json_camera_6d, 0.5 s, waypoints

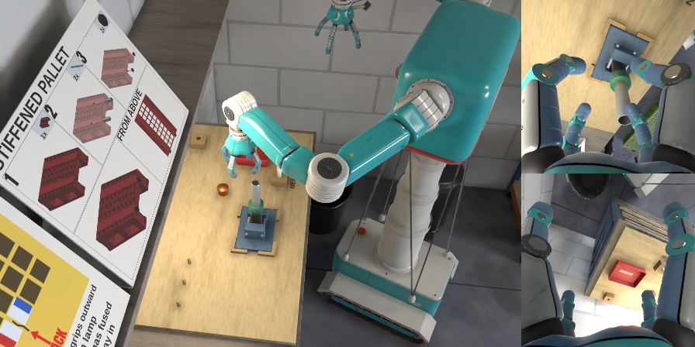R 249 -436 1771, 0 67 74, -49 65 -58, 126, tips 0 -73 123, 72 0 123, 0 72 123, -72 0 123. L -54 -24 1542, -1 67 74, 50 -64 58, 63, tips 0 39 123, 38 0 124, 0 -38 123, -39 0 124. Base. Camera 1388, 0 -67 -74
{"right": {"position": [0.249, -0.436, 1.771], "rotation": [0.873, 0.360, -0.329, -0.487, 0.651, -0.582], "gripper": 0.126, "thumb": [0.000, -0.073, 0.123], "index": [0.072, 0.000, 0.123], "middle": [0.000, 0.072, 0.123], "ring": [-0.072, 0.000, 0.123]}, "left": {"position": [-0.054, -0.024, 1.542], "rotation": [-0.868, -0.374, 0.328, 0.497, -0.641, 0.584], "gripper": 0.063, "thumb": [0.000, 0.039, 0.123], "index": [0.038, 0.000, 0.124], "middle": [0.000, -0.038, 0.123], "ring": [-0.039, 0.000, 0.124]}, "base": [0.000, 0.000, 0.000]}

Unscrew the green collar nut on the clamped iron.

{"right": {"position": [0.249, -0.436, 1.771], "rotation": [0.873, 0.361, -0.328, -0.487, 0.651, -0.582], "gripper": 0.126, "thumb": [0.000, -0.073, 0.123], "index": [0.072, 0.000, 0.123], "middle": [0.000, 0.072, 0.123], "ring": [-0.072, 0.000, 0.123]}, "left": {"position": [-0.017, 0.005, 1.497], "rotation": [-0.788, -0.462, 0.408, 0.616, -0.585, 0.527], "gripper": 0.065, "thumb": [0.000, 0.038, 0.123], "index": [0.038, 0.000, 0.124], "middle": [0.000, -0.039, 0.123], "ring": [-0.039, 0.000, 0.124]}, "base": [0.000, 0.000, 0.000]}
